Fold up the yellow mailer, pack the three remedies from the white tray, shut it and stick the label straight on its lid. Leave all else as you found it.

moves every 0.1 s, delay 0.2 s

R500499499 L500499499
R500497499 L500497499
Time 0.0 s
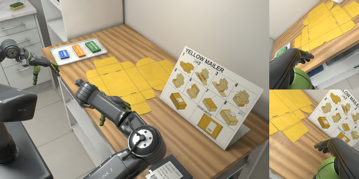C540 R478688433500600500579500562096t515488623i521606624m504606625r487607622l472604602e509639359 L393685494500600500421500438096t515512623i521394624m504394625r487393622l472396602e312649440

R501492499e499493501 L501492499e500493500
R501485499e500486501 L501485499e500485500
R501479499e499480501 L501478499e500480500
R501475499e498477501 L501473499e500480501
R500475499e499477501 L500474499e500480501
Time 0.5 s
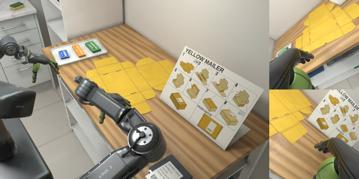C540 R478682433500600500579500562096t515488623i521606624m504606625r487607622l472604602e509633359 L393679494500600500421500438096t515512623i521394624m504394625r487393622l472396602e312644440

R500475499e499477501 L500475499e500478500
R500478499e499479501 L500478499e500479500
R501480499e499480501 L501480499e500480500
R500481498e499481501 L501480499e500481500
R500481498e500481501 L501481499e500482500
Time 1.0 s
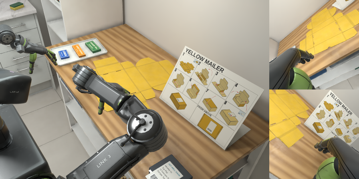C540 R478670433500600500579500562096t515488623i521606624m504606625r487607622l472604602e509621359 L393667494500600500421500438096t515512623i521394624m504394625r487393622l472396602e312633440

R500479499e499480501 L500479499e500481500
R501480499e499481501 L500480498e500481500
R500481499e500482502 L500481498e500482500
R500480498e500480502 L500479498e500480500
R500481499e500479502 L500480499e500478499
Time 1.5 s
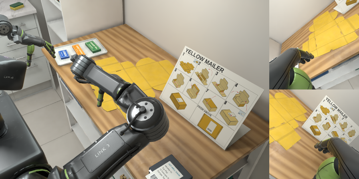C540 R478660433500600500579500562096t515488623i521606624m504606625r487607622l472604602e509611359 L393657494500600500421500438096t515512623i521394624m504394625r487393622l472396602e312622440

R500487499e500484502 L500486499e499481499
R500494498 Le500490499
L500498498
hold
hold
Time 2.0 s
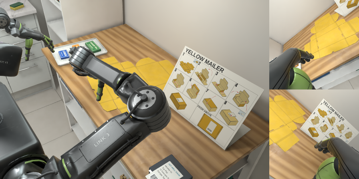C540 R479655433500600500579500562096t515488623i521606624m504606625r487607622l472604602e509605359 L394651494500600500421500439096t515512623i521394624m504394625r487393622l472396602e312615440

hold
hold
B500503500
B499509499
B499515498
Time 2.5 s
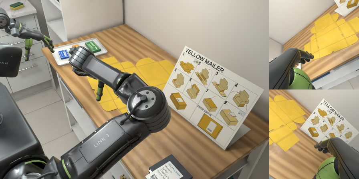C540 R478654433500600500579500562096t515488623i521606624m504606625r487607622l472604602e509605359 L393651494500600500421500438096t515512623i521394624m504394625r487393622l472396602e311615440

R497499501 B498522498
B498529498
B498535497
B497539496
B497544495
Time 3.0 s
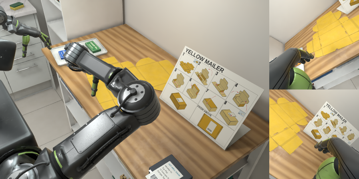C540 R470654443500600500579500561096t515488623i521606624m504606625r487607622l472604602e500605368 L386651504500600500421500439096t515512623i521394624m504394625r487393622l472396602e303615450

B497548495
B496552495
B496554495
B496556495
B496557495
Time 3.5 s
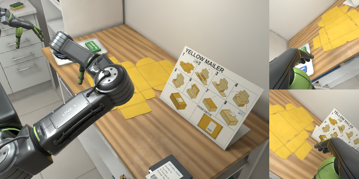C540 R454654461500600500580500560096t515488623i521606624m504606625r487607622l472604602e483605386 L371651525500600500420500441096t515512623i521394624m504394625r487393622l472396602e288615472

B496558494
B496558494
B496557495
B496554495
B496551495
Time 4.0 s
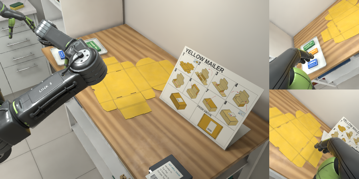C540 R436654484500600500582500558096t515488623i521606624m504606625r487607622l472604602e463605408 L354651549500600500418500442096t515512623i521394624m504394625r487393622l472396602e269615498

B496548495
B497544496
B497538497
B498533497
B498527497
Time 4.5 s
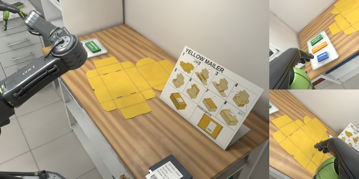C540 R421654502500600500582500557096t515488623i521606624m504606625r487607622l472604602e447605425 L340651568500600500417500444096t515512623i521394624m504394625r487393622l472396602e255615519

B499521498
B499514499
B499508499
hold
hold
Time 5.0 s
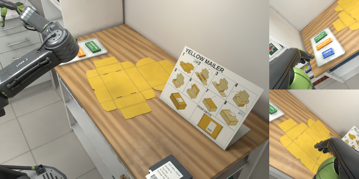C540 R415654509500600500583500556096t515488623i521606624m504606625r487607622l472604602e441605432 L335651576500600500417500444096t515512623i521394624m504394625r487393622l472396602e249615527

hold
hold
hold
hold
R499500498500500501500
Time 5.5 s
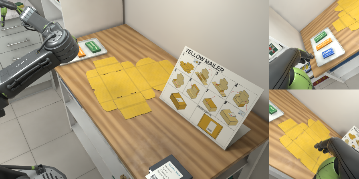C540 R415654509500600500583500556096t515488623i521606624m504606625r487607622l472604602e441605433 L335651576500600500417500444096t515512623i521394624m504394625r487393622l472396602e249615527

R497501497500501504500
R494503497501501507500
R491505498501502511500e504506498
R488507499501503516500e505508497
R484508499501504520500e506511496
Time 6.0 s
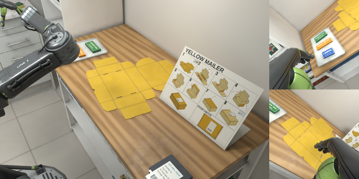C540 R412656509490599501583508555096t515488623i521606624m504606625r487607622l472604602e442607432 L335651576500600500417500444096t515512623i521394624m504394625r487393622l472396602e249615527

R480507498502504523500e508514494
R477504498502506527500e509516493
R475500499501508531500e509518493
R475496500501510535500e510522491
R475490502501512538500e510524490
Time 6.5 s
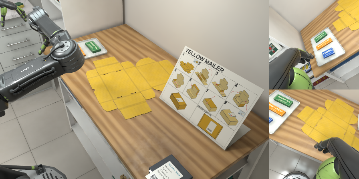C540 R400659509447584506576545547096t515488623i521606624m504606625r487607622l472604602e446615428 L335651576500600500417500444096t515512623i521394624m504394625r487393622l472396602e249615527

R478482503501514541500e510526488
R483474505500515544500e509527487
R491467507499518547500e509529483
R502462508498520549500e508532481
R515457509497521552500e507531479
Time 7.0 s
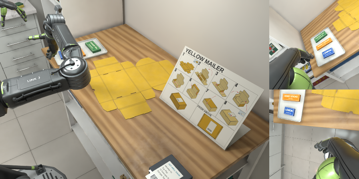C540 R388646513407523528532590531096t515488623i521606624m504606625r487607622l472604602e452629421 L335651576500600500417500444096t515512623i521394624m504394625r487393622l472396602e249615527

R531456511495522554500e505532478
R547458511494524556500e503533477
R564465508492524558500e501534476
R579475504491524559500e499533474
R591488499491524560500e497532472
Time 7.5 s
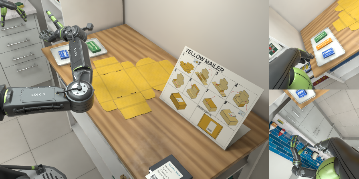C540 R409621521446446565448582525096t515488623i521606624m504606625r487607622l472604602e454645409 L335651576500600500417500444096t515512623i521394624m504394625r487393622l472396602e249615527

R600503492491524560500e495530471
R605520484490524561500e494527470
R604537475490523561500e492526470
R600552467491522561500e490525470
R593559460493524558500e489522473
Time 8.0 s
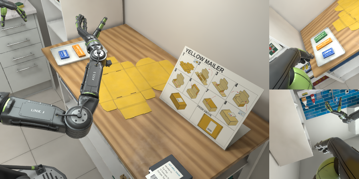C540 R466627516545457578413501550096t515488623i521606624m504606625r487607622l472604602e452660393 L335651576500600500417500444096t515512623i521394624m504394625r487393622l472396602e249615527

R584556458494526551500
R570546461494525542500
R556539464493523536500e495511498
R543537466492520533500e495511501
R529540467492516532500e495511502
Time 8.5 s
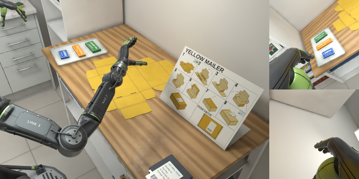C540 R510657495583527549468451581096t515488623i521606624m504606625r487607622l472604602e448667384 L335651576500600500417500444096t515512623i521394624m504394625r487393622l472396602e249615527

R518540468492513531500e495510502
R509539470493510530500e496508501
R501534473494507528500e497506501
R495528477495505527500e497506503
R491520483497503525500e498505505
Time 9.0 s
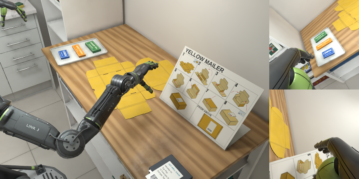C540 R518680478561575525514459590096t515488623i521606624m504606625r487607622l472604602e445672384 L335651576500600500417500444096t515512623i521394624m504394625r487393622l472396602e249615527

R489513488499502522500e499504506
R488509490499501520500e499503507
R488505492500500518500e500502507
R488503494501499515500e500502506
R489502495501499512500e500502505
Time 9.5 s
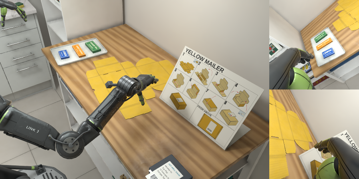C540 R511689472526594521531471591096t515488623i521606624m504606625r487607622l472604602e445674387 L335651576500600500417500444096t515512623i521394624m504394625r487393622l472396602e249615527

R490501496500499510500e500501504
R492500496500499508500e500501504
R495499497500499505500
hold
R499499499501500501500
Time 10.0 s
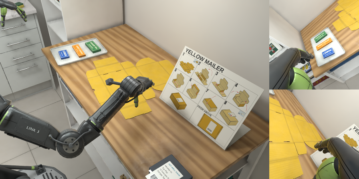C540 R506690470509597522534476591096t515488623i521606624m504606625r487607622l472604602e444675389 L335651576500600500417500444096t515512623i521394624m504394625r487393622l472396602e249615527

hold
R500499499500500500500
R500499499
hold
L501499500
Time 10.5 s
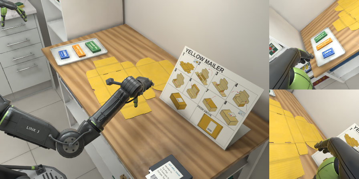C540 R506690471508597523534476591096t515488623i521606624m504606625r487607622l472604602e444675389 L335651576500600500417500444096t515512623i521394624m504394625r487393622l472396602e249615527

L504499502501501500500
L507499506502501500500
L511500509503502499500e507508514
L515500512503502499500
L519500515504502499500
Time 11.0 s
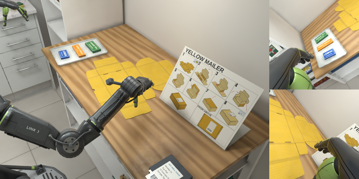C540 R506690470508597523534476591096t515488623i521606624m504606625r487607622l472604602e444675389 L338651579501600502416502446096t515512623i521394624m504394625r487393622l472396602e251617531

L523501517505502499500e516512524
L527502518505503498500e520516527
L531502519505503498500e523517528
L535503520505502497500e528518529
L539505519505502497500
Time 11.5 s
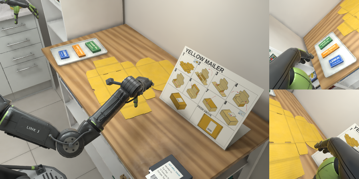C540 R506690471508597523534476591096t515488623i521606624m504606625r487607622l472604602e444675389 L352652589503599510414508450096t515512623i521394624m504394625r487393622l472396602e261623545

L543506518505502496500
L546507516505502496500
L549509514505501495500
L551511511504501495500
L552513508503500495500e547531516
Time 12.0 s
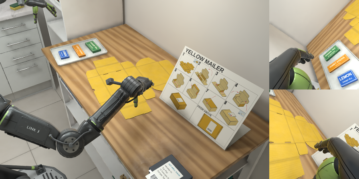C540 R506690471508597523534476591096t515488623i521606624m504606625r487607622l472604602e444675389 L376657600510598517413517454096t515512623i521394624m504394625r487393622l472396602e281636559

L553514504502500495500e550533512
L553517500501500496500e550532507
L552518497501499496500e550529503
L551520493500498496500e549530498
L548520489e549528494
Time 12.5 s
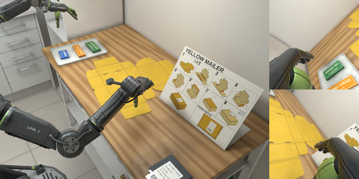C540 R506690471508597523534476591096t515488623i521606624m504606625r487607622l472604602e444675389 L405665603518597519415525454096t515512623i521394624m504394625r487393622l472396602e307652565

L546520485499499498500e546526490
L543521483499499498500e543525487
L540522481499499498500e540524484
L536520479498499499500e537520483
L532518478498499499500e534516483
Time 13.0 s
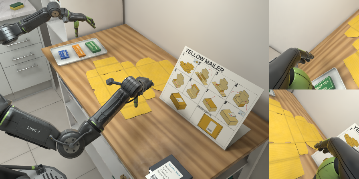C540 R506690470508597523534476591096t515488623i521606624m504606625r487607622l472604602e444675389 L430678596521596517417527452096t515512623i521394624m504394625r487393622l472396602e330666559

L528517479499499500500e529514483
L524515480499499500500e526512483
L520512482499499500500e522509485
L515509485499499500500e518507487
L511507488499500500500e514505490
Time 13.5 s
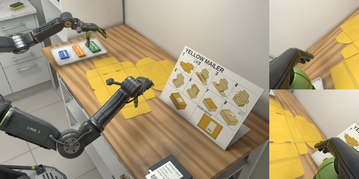C540 R506690470508597523534476591096t515488623i521606624m504606625r487607622l472604602e444675389 L445687585521597514417525449096t515512623i521394624m504394625r487393622l472396602e345673550

L507505492e510503493
L503502495
hold
hold
hold
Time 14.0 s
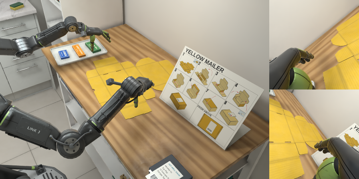C540 R506690470508597523534476591096t515488623i521606624m504606625r487607622l472604602e444675389 L449689581521597513417524449096t515512623i521394624m504394625r487393622l472396602e349675547

hold
hold
L498498500
hold
L498498499
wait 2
Lt501500500i500499500
Lt524485503i501491496m500495499r500499500
Lt552455494i503480490m500483497r499490497l499497498
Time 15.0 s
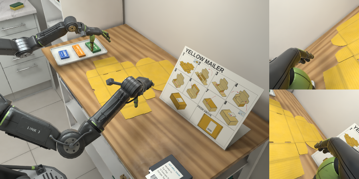C540 R506690470508597523534476591096t515488623i521606624m504606625r487607622l472604602e444675389 L449689581521597513417524449096t515512623i521394624m504394625r487393622l472396602e348675547

Lt558426475i505465476m500470490r498479491l496495496
Lt530411456i505468475m500463481r496475486l491488490
Lt495426457i503482483m500476486r496474481l489482483
Lt481455473m500487490
Lt485481488m501493494r499495495l496495495
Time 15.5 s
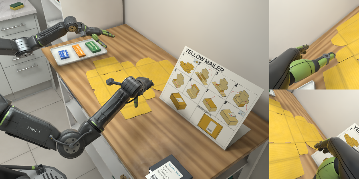C540 R506690470508597523534476591096t515488623i521606624m504606625r487607622l472604602e444675389 L449689581520597513417524449046t575417587i526359600m504354609r484366608l465386596e348675547

Lt492497501i501501502m500509507r500505505l499498498
Lt492507511i502510509m501562520r502537520l501514510
Lt486515516i503519515m501604493r505585506l508554514
Lt478520515i502522515m501593450r507596463l516580487
Lt480515508r505563438l515565457
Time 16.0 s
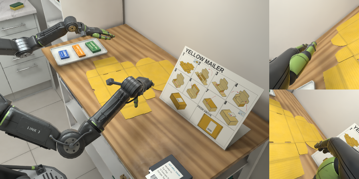C540 R506690470508597523534476591096t515488623i521606624m504606625r487607622l472604602e444675389 L449689581520597513417524449000t553406586i528369610m504412625r485400621l463399601e348675547

Lt487509504i500511506l512528453
Lt495503501i500508503
Lt499502500m500499494
Rt501501500i500501500 Lt500501501
Rt524515503i501509496m500505499r500501500 Lt500501500m500499496l500500498
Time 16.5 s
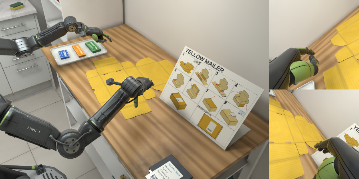C540 R506690470508597523534476591096t515488623i521606624m504606625r487607622l472604602e444675389 L449689581521597513417524449000t533421595i529390621m505461568r490463559l478463556e348675547

Rt552545494i503520490m500517497r499510496l499502498 Lt500501500
Rt558574475i505535476m500532489r498521491l496505496
Rt530589456i505532475m500534484r496525486l491513490
Rt494574457i503518483m501528481r496525482l489518484
Rt480544473m501514488r497516487l492516484
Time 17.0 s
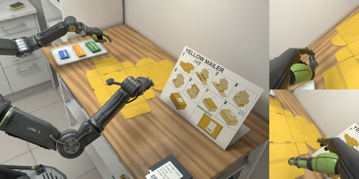C540 R506690470508597523534476591064t579557602i526637604m504637616r485626613l468608600e444675389 L449689581521597513417524449000t533422595i529391621m505460564r490463559l478463554e348675547

Rt485518490m500505495r499505496l497504495
Rt492504500i501499501m500486511r500495505l499500499
Rt493493510i502490509m500438522r502460520l501486511
Rt486485515i503481514m501398492r506413503l507447514
Rt478480515i502475516m501409450r507405459l515422486
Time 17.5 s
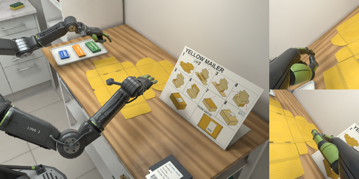C540 R506690470508597523534476591019t557599580i527636605m504630619r483630611l462616593e444675389 L449689581521597513417524449000t533422595i529391621m505460564r490463559l478463554e348675547

Rt480487507m502451443r505439442l514435456
Rt488492504i500489505r502483453l511473450
Rt495497501l504498473
Rt499497501m500501494r500501493
R501504501l500500497 L501504500
